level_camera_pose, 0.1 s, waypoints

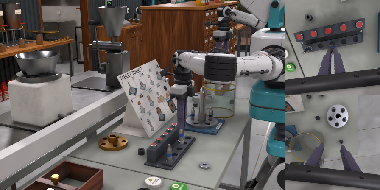R 420 365 1806, 0 100 0, 66 0 75, 54. L 144 496 1230, -1 100 -1, 48 1 88, 9. Base. Camera 614, 0 29 96, 100 2 0
R605591702500600500566500575054 L536624558499600499548501588009 B500500500

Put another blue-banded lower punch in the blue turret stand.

L546625574499600500548500588000
